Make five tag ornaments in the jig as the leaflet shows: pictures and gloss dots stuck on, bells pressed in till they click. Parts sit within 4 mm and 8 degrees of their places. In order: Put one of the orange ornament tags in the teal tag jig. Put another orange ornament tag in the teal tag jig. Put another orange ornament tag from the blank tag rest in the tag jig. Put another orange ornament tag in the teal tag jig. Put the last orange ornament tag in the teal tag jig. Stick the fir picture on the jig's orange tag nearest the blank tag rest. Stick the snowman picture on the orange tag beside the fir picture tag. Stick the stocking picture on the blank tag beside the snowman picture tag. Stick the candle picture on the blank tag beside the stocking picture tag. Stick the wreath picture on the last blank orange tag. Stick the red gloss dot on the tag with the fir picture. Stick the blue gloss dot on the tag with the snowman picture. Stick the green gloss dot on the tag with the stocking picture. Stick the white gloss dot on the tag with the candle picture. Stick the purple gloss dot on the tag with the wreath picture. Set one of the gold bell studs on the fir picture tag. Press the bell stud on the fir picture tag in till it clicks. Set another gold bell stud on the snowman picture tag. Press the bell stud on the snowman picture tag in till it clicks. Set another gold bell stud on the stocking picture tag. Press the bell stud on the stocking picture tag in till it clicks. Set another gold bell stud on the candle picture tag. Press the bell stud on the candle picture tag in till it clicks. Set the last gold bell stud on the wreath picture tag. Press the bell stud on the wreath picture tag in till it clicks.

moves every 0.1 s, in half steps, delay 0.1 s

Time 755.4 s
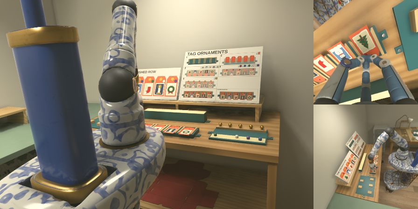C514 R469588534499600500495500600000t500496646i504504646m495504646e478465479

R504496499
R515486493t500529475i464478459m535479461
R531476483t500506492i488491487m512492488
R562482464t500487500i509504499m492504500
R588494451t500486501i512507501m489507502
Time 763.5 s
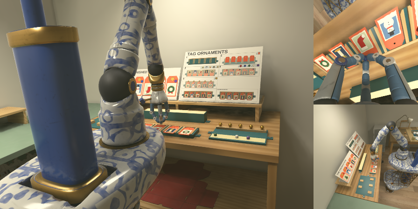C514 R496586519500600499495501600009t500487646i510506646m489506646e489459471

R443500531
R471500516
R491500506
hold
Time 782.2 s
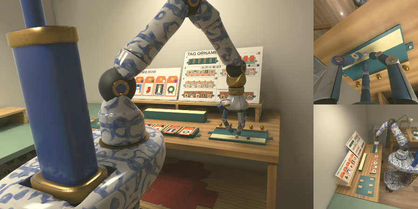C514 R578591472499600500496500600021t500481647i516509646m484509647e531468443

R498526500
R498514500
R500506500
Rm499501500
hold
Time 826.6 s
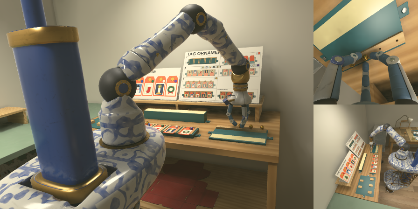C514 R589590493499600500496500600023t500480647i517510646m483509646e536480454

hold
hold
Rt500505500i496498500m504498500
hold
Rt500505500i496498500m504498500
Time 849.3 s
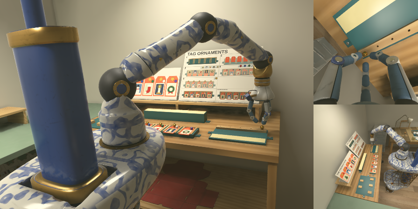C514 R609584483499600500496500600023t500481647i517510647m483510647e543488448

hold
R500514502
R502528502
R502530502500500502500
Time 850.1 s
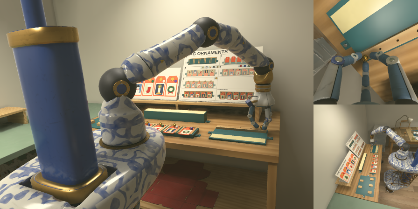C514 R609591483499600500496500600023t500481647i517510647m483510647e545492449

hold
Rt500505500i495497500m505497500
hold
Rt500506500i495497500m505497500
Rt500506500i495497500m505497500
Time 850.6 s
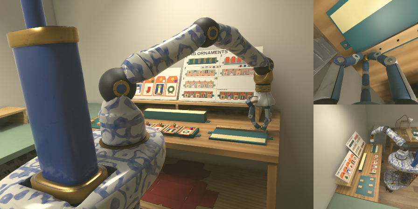C514 R609591483499600500496500600014t500485647i513508647m487507647e545492449

Rt500500499i499499500m505497500
Rt500503498i496497498m504498498
Rt500507496i491495495m508496495
Ri490495494
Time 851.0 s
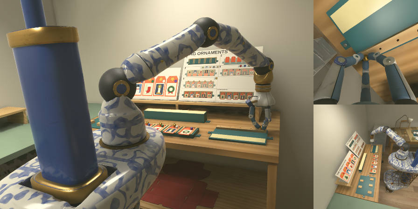C514 R609591483499600500496500600012t500486647i513507647m489506647e545492449

hold
Rt500507497
hold
hold
R498484500
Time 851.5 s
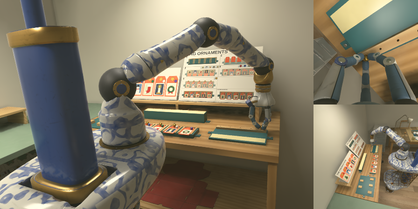C514 R609591483499600500496500600011t500487647i512507647m489506647e545492449

R496468501500496500500
R478460505500486500500i494495497m506496496
R455464510500474500500i497498499m504498498
R430478517500460500500t500503499i496498498m505497497
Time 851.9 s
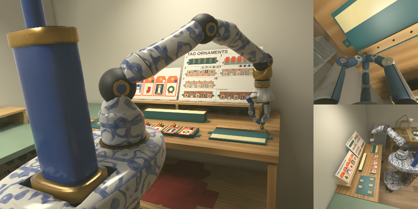C514 R606584484499600500489500599000t500491645i507504644m493504644e541484448

R409492524500446500500t500501502i500500502m501500502
R401500525498440502500
R401500525498440502500t500503501
R401500525500440502500t500505500i497498501m504498500
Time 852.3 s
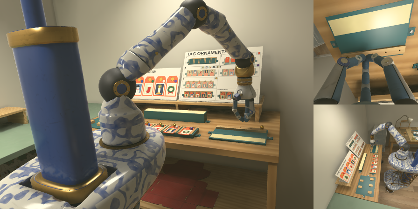C514 R587583489500600499451500587001t500491647i507504646m493504647e533473448

R408500522500446502500
R448500513500470502500t500504498i496498498m505497498
R485500505500490502500t500506497i494496496m507496496
hold
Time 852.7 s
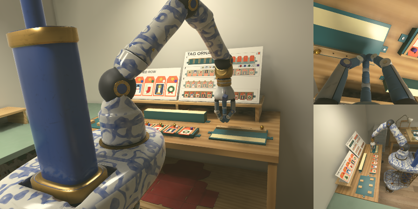C514 R572583493500600500427500569000t500493648i507504647m493504648e529468447

Rt500506497m507496496
hold
R508500498500506500500t500505498i495497498m505496497
R527500492500520500500t500498498i501500498m499500498
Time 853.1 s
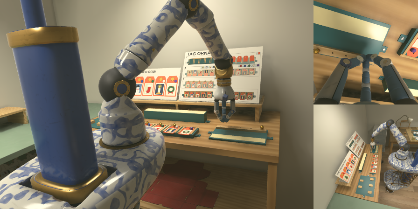C514 R572583493499600500427500569000t500493647i507504647m494504647e529468447

R548502488500536500500t500491499i507504499m492504499
R566504484500550498500t500488499i510505499m490506499
R575504480500558498500
R577502479500560498500i505503501
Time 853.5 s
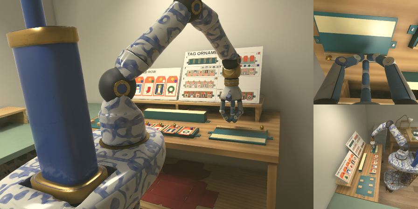C514 R583583490500600500450500587016t500483646i513508646m487508646e534473448

R579502479500558498500
R580504481502554498500
R575502480502544498500
R568500481500524500500
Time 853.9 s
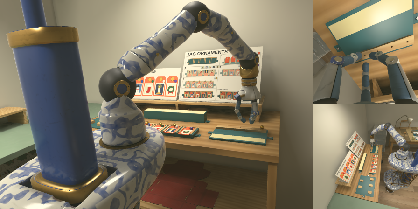C514 R600584485500600500490500600023t500481646i516510647m483510646e540483449

R547500488
R523502493
hold
hold
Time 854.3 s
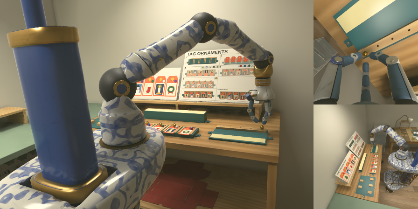C514 R609584483499600500496500600023t500481646i516510647m483510646e543488449

hold
R500514502
R501530504
R501532504
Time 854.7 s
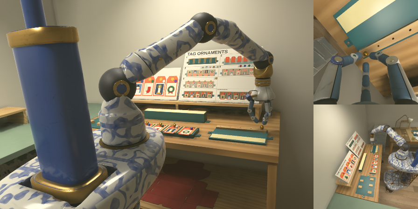C514 R609586483500600500496500600023t500481646i516510647m483510646e544489449

R500524500
R500512500
hold
hold
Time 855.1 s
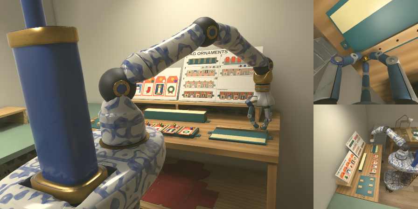C514 R609591484500600500496500600023t500481646i516510647m483510646e545491450

hold
Rt500504500i496497500m504498500
hold
Rt500504500i495497500m504497500
Rt500504500i495497500m504497500
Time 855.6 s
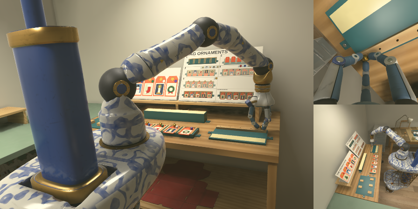C514 R609591484500600500496500600015t500484646i513507647m487508646e545491450

Rt500499500i495497500m504497500
Ri499500499m504498500
Rt500504498i495498497m503499498
Rt500508497i491495495m507496496
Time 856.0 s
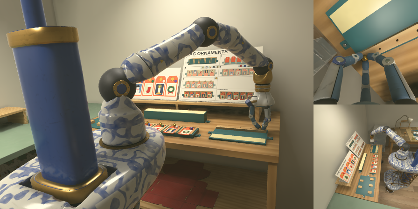C514 R609590484500600500496500600012t500483647i511506647m489506647e545491450

Rt500508497
Rm507496496
hold
hold
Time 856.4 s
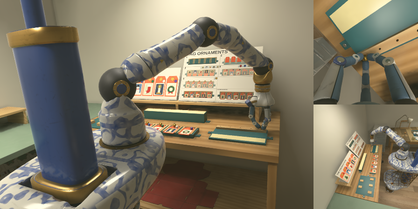C514 R609590484500600500496500600010t500485646i510506647m489506646e545491450

R500484500
R496468501500498500500
R478460505500486500500
R455464510500474500500
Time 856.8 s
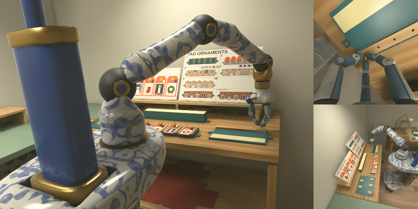C514 R607585484500600500492500600010t500485646i510506647m489506646e543487449

R428476517500458500500
R409492524500446502500
R403500525498440502500
R401502525498440502500t500507497i492493495m507496496
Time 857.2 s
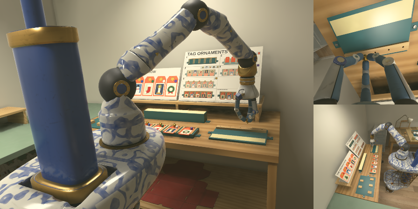C514 R589583489500600500456500590010t500485646i510506647m489506646e535475448

R401502523500442502500t500508496i491493494m509496495
R399500526500440502500t500509496i489492493m510495494
R401500525500440502500t500508497i491494495m508496496
R401502525500440502500t500507498i492494496m506497497
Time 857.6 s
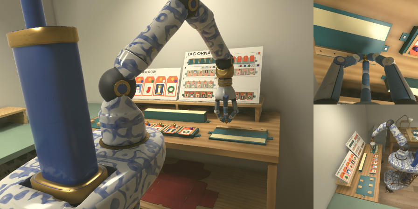C514 R568583494500600500422500562010t500485646i510506647m490506646e527467448

R401502523500442500500t500508497i491493495m507496496
R401500523500442500500t500509496i490493494m508495495
R401500525498440502500t500506497i492494495m506497497
R407500524498442502500m505497497
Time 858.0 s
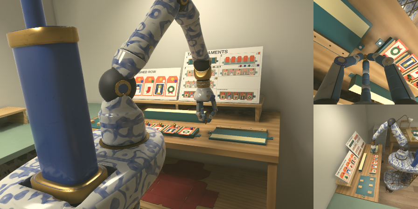C514 R547583499501600500403501523010t500486647i510506647m490506646e520462449

R421502521500452502500
R442500514500466502500
R469500509500482500500
R491500504500494500500
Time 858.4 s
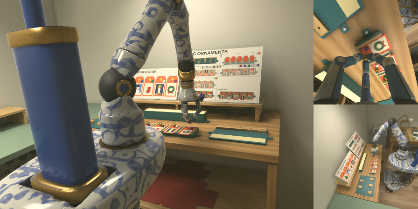C514 R534583503501600500400501496010t500485647i510506647m490506646e516460451

hold
hold
R500518498
R500534498
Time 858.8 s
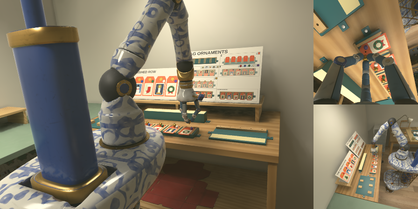C514 R533585503500600500400500495010t500485647i510506647m490506646e517460452

R500534498
R500524498
Rt500507497i493494496m505497498
R500502500
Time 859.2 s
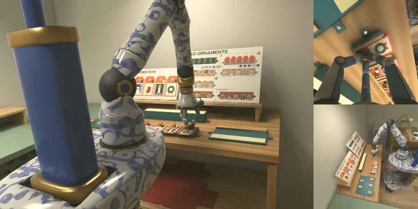C514 R533590502500600500400500496010t500485647i510506647m490506646e519463454

Rt500508496i492493495m506497497
Rt500509495i491493494m508496496
Rt500507497i493494496m506497497
Rt500502499i498498499m502499499
Rt500499500i501500500m499500500
Rt500498500i501501500
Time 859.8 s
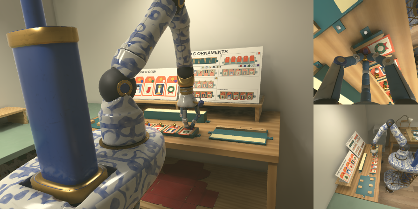C514 R533590502500600500400500496012t500484646i511507647m489507646e519463454

Rt500498500i502501500m498501500
Rt500498500i502501500m498501500
Rt500498500i502501500m497502500
Ri502501500m498501500
Rt500500501i503501500m498501500
R500498500t500501500
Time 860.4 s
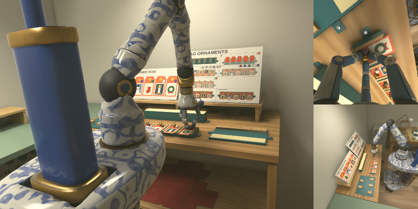C514 R533590502500600500400500496019t500481647i514509647m486508646e519463454

R500496500
R500490500m499500501
R500486500
R500490500
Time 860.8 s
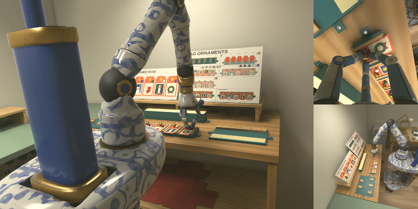C514 R533588502500600500400500496020t500483647i516509647m484509647e518462453

Rt500499500
hold
hold
R500494500t500505500i495497500m505497500
R500490500t500505500
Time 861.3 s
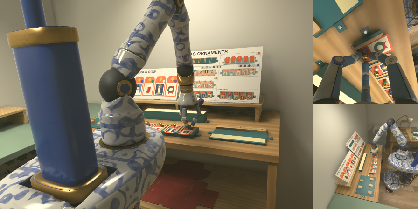C514 R533587503500600500400500495019t500483647i515509647m485508647e518462453

R500492500t500505500i495497500m505497500
R500496500t500505500i495497499m506497499
Rt500505500i495497499m505497499
R500500500t500505500i495497500m505497500
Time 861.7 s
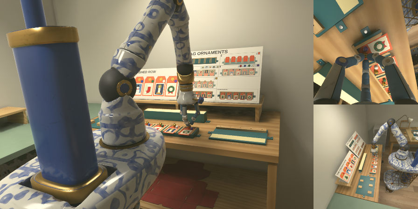C514 R533586503500600500400500496004t500490647i509505647m492505647e518461452

R500504500t500505500i496498500m504498500
R500510500t500502499i499499499m501499499
R500516500t500505498i494497497m506497497
R500520500t500506497i491495495m509495495
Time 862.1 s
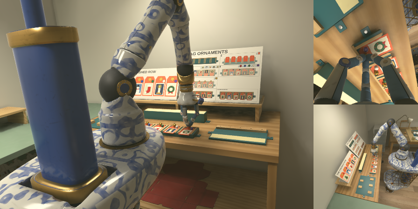C514 R533588503500600500400500496000t500493646i508505647m493504647e518462453

R500526500
R500532500
R500532498
R500530500
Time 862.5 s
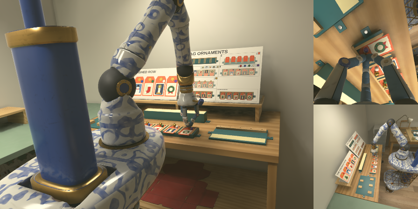C514 R533588503501600500400501496000t500493646i508505647m493504647e518462454

R500520500
R500508502
R500498502
R500490500
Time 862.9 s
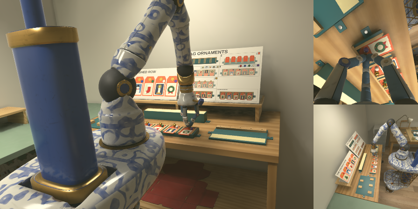C514 R533588503500600500400500496000t500493647i508504647m494504647e518462453

R500490500t500506497
hold
Rt500507497i491495495m509494495
Rt500508496i490494494m510494494
R500494500
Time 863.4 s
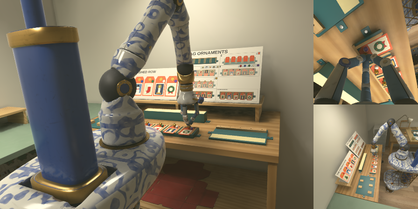C514 R533586503500600500400500496000t500493647i506504647m494504647e518461452

R500472500t500500498i497498496m503498496
R505446497t500487500i510506499m490506499
R526428486t500478500i519511500m481511500
R550424475t500480501i518511501m481511501
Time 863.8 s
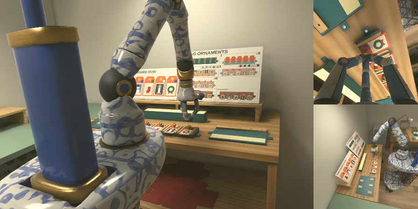C514 R534578502501600500400501496009t500486646i510506645m490506645e515457447

R568426465
R574430462
R564442466
R548460475
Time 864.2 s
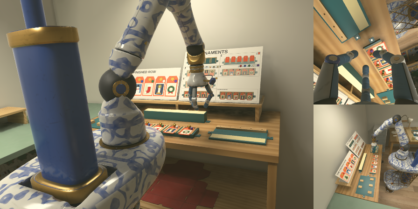C514 R549563495500600500400500495044t500470647i525515646m474515646e513453437

R528478486
hold
hold
hold
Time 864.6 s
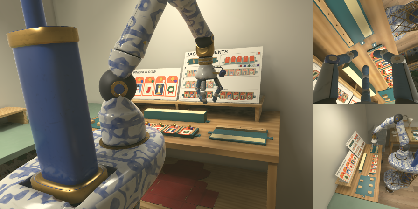C514 R553559492500600500400500495044t500470647i526515646m474515646e513453436

R500500500
hold
hold
hold
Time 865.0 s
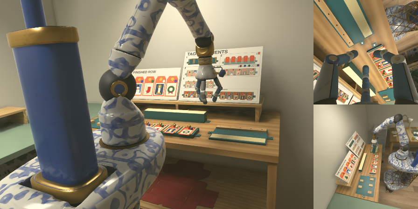C514 R553559492500600500400500495044t500470647i526515646m474515646e513453436

hold
hold
hold
hold
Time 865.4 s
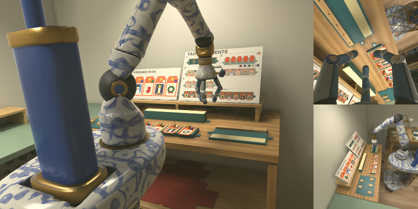C514 R553559492500600500400500495044t500470647i526515646m474515646e513453436

done
